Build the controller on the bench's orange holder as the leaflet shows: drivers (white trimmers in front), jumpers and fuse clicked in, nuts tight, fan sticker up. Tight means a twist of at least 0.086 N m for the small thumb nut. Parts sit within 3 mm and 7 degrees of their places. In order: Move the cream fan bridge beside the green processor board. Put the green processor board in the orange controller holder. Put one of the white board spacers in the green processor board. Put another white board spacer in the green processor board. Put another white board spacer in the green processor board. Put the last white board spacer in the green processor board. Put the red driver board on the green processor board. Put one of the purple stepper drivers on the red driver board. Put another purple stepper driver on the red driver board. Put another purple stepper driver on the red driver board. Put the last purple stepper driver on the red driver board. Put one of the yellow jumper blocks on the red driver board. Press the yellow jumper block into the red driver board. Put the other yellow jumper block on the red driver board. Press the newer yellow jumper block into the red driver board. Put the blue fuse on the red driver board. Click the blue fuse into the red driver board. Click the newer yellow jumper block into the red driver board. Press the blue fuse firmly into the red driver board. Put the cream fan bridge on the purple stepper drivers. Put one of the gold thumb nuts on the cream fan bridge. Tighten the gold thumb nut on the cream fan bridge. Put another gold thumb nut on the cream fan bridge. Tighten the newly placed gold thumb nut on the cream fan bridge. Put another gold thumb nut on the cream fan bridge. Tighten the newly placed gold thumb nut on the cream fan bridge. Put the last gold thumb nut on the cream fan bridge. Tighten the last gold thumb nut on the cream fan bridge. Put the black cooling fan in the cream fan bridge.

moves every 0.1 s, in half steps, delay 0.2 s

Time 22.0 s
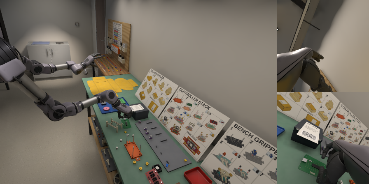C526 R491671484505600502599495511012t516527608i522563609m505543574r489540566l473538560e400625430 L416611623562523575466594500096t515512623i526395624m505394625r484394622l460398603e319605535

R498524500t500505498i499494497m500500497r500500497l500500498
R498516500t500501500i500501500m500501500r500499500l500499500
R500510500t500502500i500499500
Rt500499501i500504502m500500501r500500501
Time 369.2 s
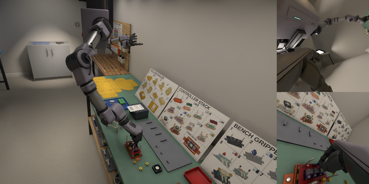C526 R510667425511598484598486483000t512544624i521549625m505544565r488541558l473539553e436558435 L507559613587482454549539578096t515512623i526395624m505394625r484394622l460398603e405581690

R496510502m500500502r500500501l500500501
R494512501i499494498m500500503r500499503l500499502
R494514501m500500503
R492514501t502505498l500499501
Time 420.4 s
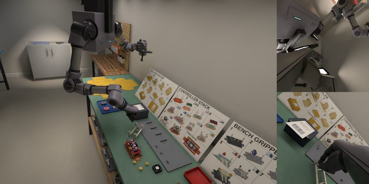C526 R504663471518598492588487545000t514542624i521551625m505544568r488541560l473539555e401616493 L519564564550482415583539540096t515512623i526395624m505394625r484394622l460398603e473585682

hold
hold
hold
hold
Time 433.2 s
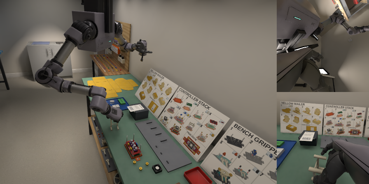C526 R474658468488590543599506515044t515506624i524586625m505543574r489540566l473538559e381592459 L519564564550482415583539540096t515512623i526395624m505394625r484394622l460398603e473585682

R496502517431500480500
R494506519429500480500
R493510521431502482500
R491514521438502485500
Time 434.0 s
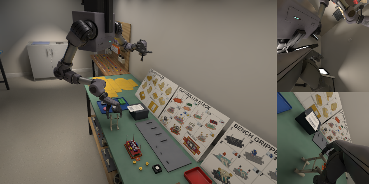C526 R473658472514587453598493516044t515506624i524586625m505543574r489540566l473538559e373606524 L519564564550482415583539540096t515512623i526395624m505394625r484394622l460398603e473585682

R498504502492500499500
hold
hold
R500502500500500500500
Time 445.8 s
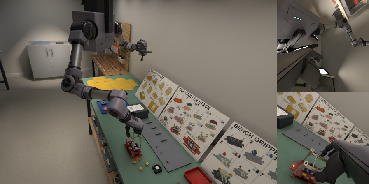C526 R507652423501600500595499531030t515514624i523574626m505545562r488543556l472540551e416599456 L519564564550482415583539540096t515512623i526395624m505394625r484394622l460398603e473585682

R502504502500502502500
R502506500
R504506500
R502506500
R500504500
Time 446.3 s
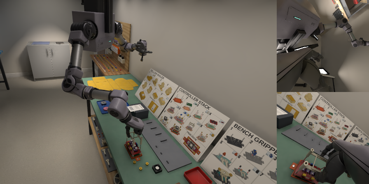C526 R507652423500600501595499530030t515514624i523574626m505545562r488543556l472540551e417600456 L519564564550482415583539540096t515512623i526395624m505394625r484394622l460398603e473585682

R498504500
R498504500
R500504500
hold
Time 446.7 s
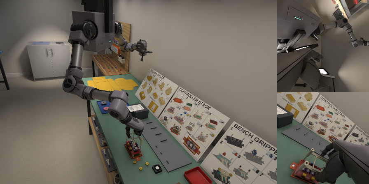C526 R507653423500600501595499530030t515514624i523574626m505545562r488543556l472540551e417600457 L519564564550482415583539540096t515512623i526395624m505394625r484394622l460398603e473585682

hold
hold
R500504500
R500510500
R500512502
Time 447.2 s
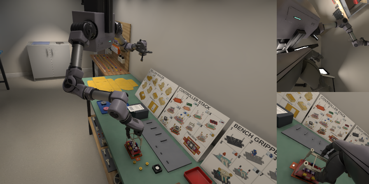C526 R507654423500600501595499530030t515514624i523574626m505545562r488543556l472540551e417600457 L519564564550482415583539540096t515512623i526395624m505394625r484394622l460398603e473585682

R500510502
hold
hold
hold
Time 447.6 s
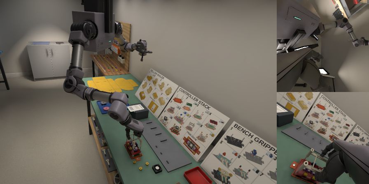C526 R507656423500600501595499530030t515514624i523574626m505545562r488543556l472540551e418601458 L519564564550482415583539540096t515512623i526395624m505394625r484394622l460398603e473585682

R500506500
R500514500
R500522500
R500528500
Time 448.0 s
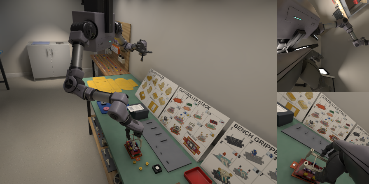C526 R507657423500600501595499530030t515514624i523574626m505545562r488543556l472540551e418601458 L519564564550482415583539540096t515512623i526395624m505394625r484394622l460398603e473585682

R500532500
R500530500
R500524500
R500516500
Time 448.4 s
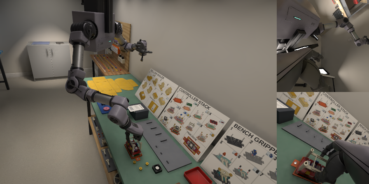C526 R507663423500600501595499530030t515514624i523574626m505545562r488543556l472540551e420602460 L519564564550482415583539540096t515512623i526395624m505394625r484394622l460398603e473585682

R500510500
R500506500t503516498i499484497
Rt501506499i500495499
Rt500499500i500501500
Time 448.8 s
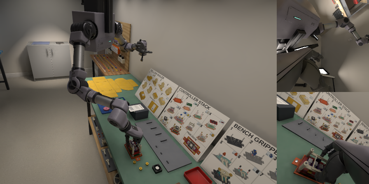C526 R507667423500600501595499530030t515514624i523574626m505545562r488543556l472540551e422603461 L519564564550482415583539540096t515512623i526395624m505394625r484394622l460398603e473585682

hold
Rt500499500
Ri500501500
Rt500497500i500503500
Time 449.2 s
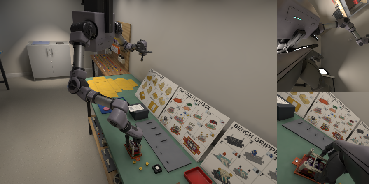C526 R507667423500600501595499530033t515512624i523576626m505545562r488543556l472540551e422603461 L519564564550482415583539540096t515512623i526395624m505394625r484394622l460398603e473585682

Rt500496500i500506500m500499503r500499503l500499502
Rt500497500m500498507r500498506l500499504
Rt500501500i500503500m500499508r500498508l500499504
Rm500499507l500499505
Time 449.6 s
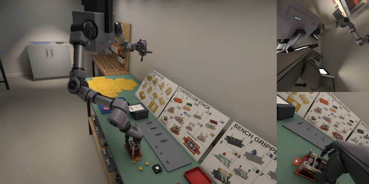C526 R507667423500600501595499530037t515510624i523579626m505545563r488542556l472540551e422603461 L519564564550482415583539540096t515512623i526395624m505394625r484394622l460398603e473585682

Rm500500505r500500504l500499504
Rl500499504
Rr500500502
hold
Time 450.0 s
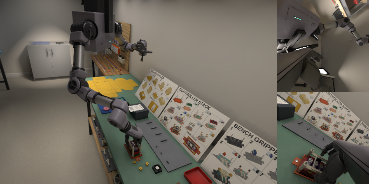C526 R507667423500600501595499530037t515511624i524582626m505543572r489540564l473538557e422603461 L519564564550482415583539540096t515512623i526395624m505394625r484394622l460398603e473585682

Rm500500501
R500494500
R500486500
R500476500
R500468500
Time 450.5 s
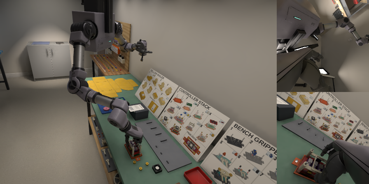C526 R507666423500600501595499530036t515511624i524582626m505543574r489540566l473538559e422603461 L519564564550482415583539540096t515512623i526395624m505394625r484394622l460398603e473585682

R500472500
R500482498
R500492500
hold
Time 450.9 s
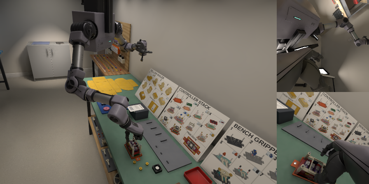C526 R507660423500600500595500530036t515511624i524582626m505543574r489540566l473538559e419602459 L519564564550482415583539540096t515512623i526395624m505394625r484394622l460398603e473585682

R500500500
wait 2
Rt500498500i500503500m500500504
Rt500491501i501511501m500502521
Rt500483500i502519500m500524542
Rt500480499i502519499m500555545
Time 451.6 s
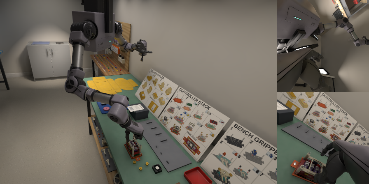C526 R507660423500600501595499530038t515510624i524583626m505543577r489540566l473538559e419602459 L519564564550482415583539540096t515512623i526395624m505394625r484394622l460398603e473585682

Rt500486498i501510498m500554528
Ri501505498m500537509
Rm500518500
hold
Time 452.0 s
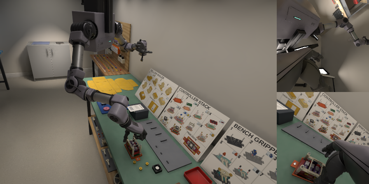C526 R507660423500600501595499530094t515489623i525601626m505594626r489540566l473538559e419602459 L519564564550482415583539540096t515512623i526395624m505394625r484394622l460398603e473585682

R500498500t501501500i500501499m500498499
R500492500t501504501i500498499m500491499
R500486498t500507501i500495499m500489499
R499486492500506500500t500510501i499493499m500489500
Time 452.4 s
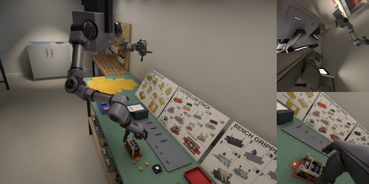C526 R507659423500600501595499530096t515489623i525600626m505603625r489540566l473538559e419602459 L519564564550482415583539540096t515512623i526395624m505394625r484394622l460398603e473585682

R500488484500514500500t500511501i499491500m500490501
R501494472500526500500t500511500i499490500m500489501
R501498462500536500500t500511500i499489500m500489500
R500500450500548500500t500510500i499489500m500489500
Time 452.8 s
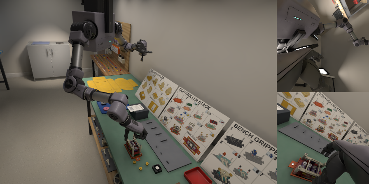C526 R507656420500600500597499523074t515501625i524591626m505589625r489540566l473538559e418601458 L519564564550482415583539540096t515512623i526395624m505394625r484394622l460398603e473585682

R501500443498554500500t500510500i499489500m500489500
R501504441498554500500t500510500i499489500m500489500
R501508445498550500500t500510500i499489500
R501520456498542502500t500510500i499495500m500495500
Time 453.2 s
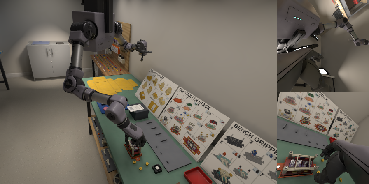C526 R507656409500600500599500487048t515513625i523577626m505575626r489540566l473538559e418601458 L519564564550482415583539540096t515512623i526395624m505394625r484394622l460398603e473585682

R500532468498532502500t500510500i500495500m500496500
R502546482498520500500t500504499i500496499m500496499
R501554492t500500499i500498500m500498500
R500552498498502500500t500501500i500499500
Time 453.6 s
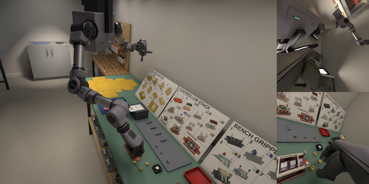C526 R507662401499600501592501460028t515525625i522568626m505567625r489540566l473538559e423602460 L519564564550482415583539540096t515512623i526395624m505394625r484394622l460398603e473585682

R500542500t500506499i500498499m500498499
R500530500t500500501i500499500m500501500
R500518500t500499500m500501500
R500510500t500499501i500501501
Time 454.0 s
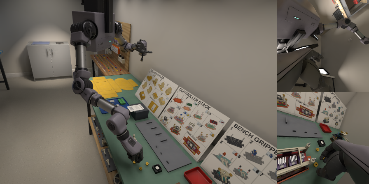C526 R507672400499600500591501458022t515528624i522565625m505565625r489540566l473538559e428604463 L519564564550482415583539540096t515512623i526395624m505394625r484394622l460398603e473585682

Rt500501500
hold
hold
R504512503
R509522509
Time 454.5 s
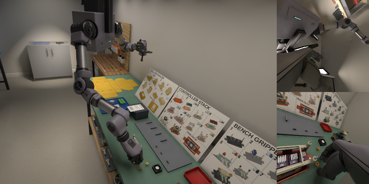C526 R507674400499600500591500458024t515527624i522566626m505567625r489540566l473538559e429604463 L519564564550482415583539540096t515512623i526395624m505394625r484394622l460398603e473585682

R509522509
R505518505t500502500i500497500m500499500
R500514502t500505500i499494500m500495500
R500508502i499494500
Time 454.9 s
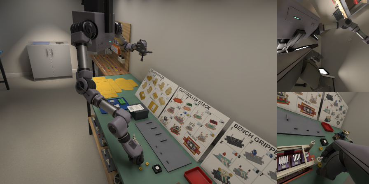C526 R509677401499600500591500458024t515527624i522566626m505567625r489540566l473538559e432604465 L519564564550482415583539540096t515512623i526395624m505394625r484394622l460398603e473585682

Rt500505500i499494500m500495500
Rt500504500i499494500m500495500
Rt500504500i499493499m500495500
Rt499500500i499493499m500495500
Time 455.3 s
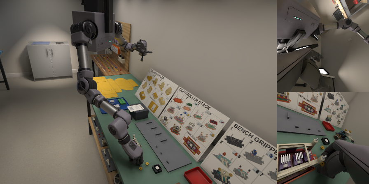C526 R509679402499600500591501458014t515532624i522560626m505562625r489540566l473538559e433604465 L519564564550482415583539540096t515512623i526395624m505394625r484394622l460398603e473585682

R500498500t500504499i500497499m500499499
R500490500t501509497i500497499m500498498r500500498l500500499
R500476500t502515495i500497498m500497497r500500497l500500497
R500456498t501511496m500496498
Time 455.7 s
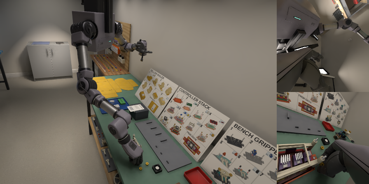C526 R509679402499600500591500458009t515532625i521554626m505558626r489540566l473538559e433604465 L519564564550482415583539540096t515512623i526395624m505394625r484394622l460398603e473585682

R500440500502500500500t501507498i500497499r500500497
R500428502502498500500m500494498r500500497l500500498
R499428506502494500500t500507498i500496499l500500498
R500434516500480500500t500509497i500495498m500494497r500500497l500500498
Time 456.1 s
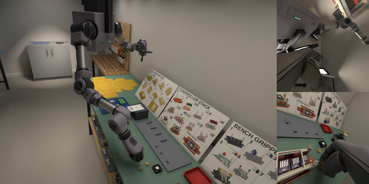C526 R509670402499600500591500458006t515536623i521555625m505560625r489540563l473538557e428604464 L519564564550482415583539540096t515512623i526395624m505394625r484394622l460398603e473585682

R499450528500466500500t500510497l500501498
R497468541502452500500t501510497r500501497l500501498
R494486551502440500500i500497499m500494498l500501498
R495496555502436500500r500501498l500501498
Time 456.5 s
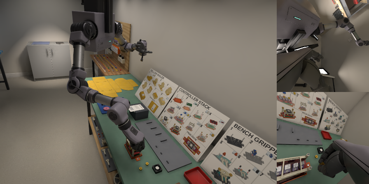C526 R509656405499600499596500471006t515536624i521553625m505559625r489540559l473538554e421602460 L519564564550482415583539540096t515512623i526395624m505394625r484394622l460398603e473585682

R497500557502434500500
R497500559502430500500
R497500559502430500500m500493497r500501499l500501499
R497500559502432500500
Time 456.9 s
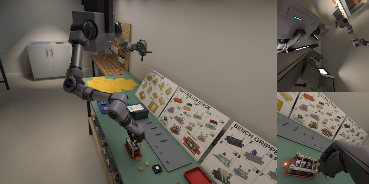C526 R508655417499600499599501517006t515536624i521554625m505559625r488542557l472539552e419600457 L519564564550482415583539540096t515512623i526395624m505394625r484394622l460398603e473585682

R497500557502434500500
R496500551502442502500
R497502541502452502500
R500504530502464500500
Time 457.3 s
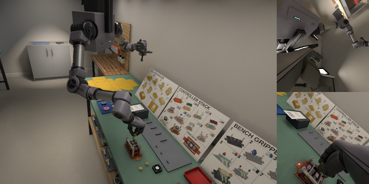C526 R507654429500600499578501563006t515536624i521554625m505559625r488543556l472540551e424600458 L519564564550482415583539540096t515512623i526395624m505394625r484394622l460398603e473585682

R500506518502478500500
R499510508
R498514502502498502500
R500510500
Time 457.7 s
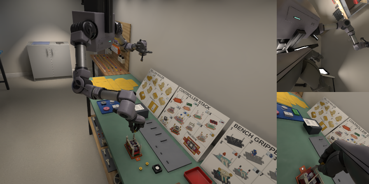C526 R506655436500600500558500581006t515536624i521554625m505559625r488543556l472540551e429601460 L519564564550482415583539540096t515512623i526395624m505394625r484394622l460398603e473585682

hold
hold
hold
R496504502499500494500
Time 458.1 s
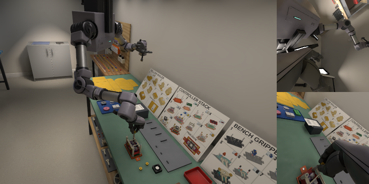C526 R506657436499600501557500582006t515536624i521554625m505559625r488543556l472540551e430601460 L519564564550482415583539540096t515512623i526395624m505394625r484394622l460398603e473585682

R490506503501500488500
R490508503501500490500
R498506500
R504504500
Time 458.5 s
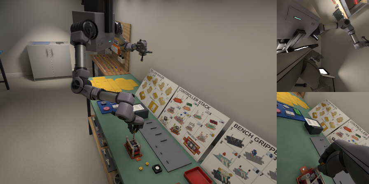C526 R505658437504600501557497582006t515536624i521554625m505559625r488543556l472540551e427602460 L519564564550482415583539540096t515512623i526395624m505394625r484394622l460398603e473585682

R502504500
R500506500
R500508500
R500506500
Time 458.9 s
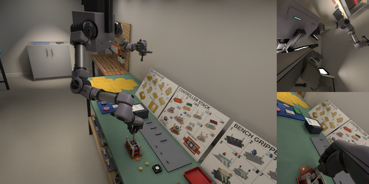C526 R505659437505600501557496582005t515536624i521554625m505559625r488543556l472540551e426602460 L519564564550482415583539540096t515512623i526395624m505394625r484394622l460398603e473585682

hold
hold
hold
R500502500
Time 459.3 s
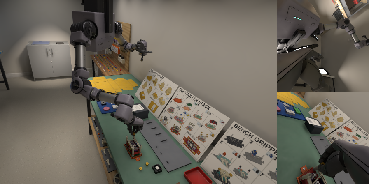C526 R505660437505600501557496582005t515536624i521554625m505559625r488543556l472540551e427602460 L519564564550482415583539540096t515512623i526395624m505394625r484394622l460398603e473585682

R500504500
R500504500
hold
R502502500t500510497i500498499m500492496
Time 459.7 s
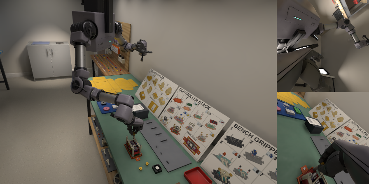C526 R505661437505600501557496582006t515536624i521554625m505559625r488543556l472540551e427602461 L519564564550482415583539540096t515512623i526395624m505394625r484394622l460398603e473585682

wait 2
R504498500501546506500t500512496i500497499
R506498497499592512500t501515495i500495499m500491496
R506498497501608508500
R506498497500612502500i500494498m500489495
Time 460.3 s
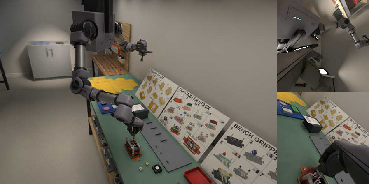C526 R506661437503600500568498574006t516536624i521554625m505558625r488543556l472540551e424603461 L519564564550482415583539540096t515512623i526395624m505394625r484394622l460398603e473585682

R504498498498612498500
R501498496498610498500
R501500496498610500500
R501500496498612500500
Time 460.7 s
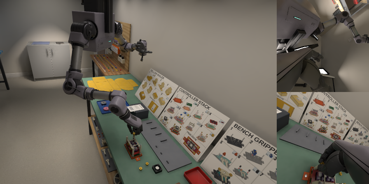C526 R506661437499600501600501501005t516536624i521554625m505559625r488543556l472540551e411609472 L519564564550482415583539540096t515512623i526395624m505394625r484394622l460398603e473585682

R500498496496614500500
R498498496496612502500
R498500496498610502500
R498500496498612502500t499514495
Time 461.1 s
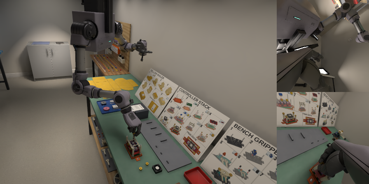C526 R507661437501600501568500427005t516537624i521554625m505559625r488543556l472540551e417617492 L519564564550482415583539540096t515512623i526395624m505394625r484394622l460398603e473585682

R496500497499610504500
R496500497500610504500t499511496i500495498m500492496
R494500499500610502500t500504499i500498500m500497499
R494500501500600502500t501500500i500501500m500501500
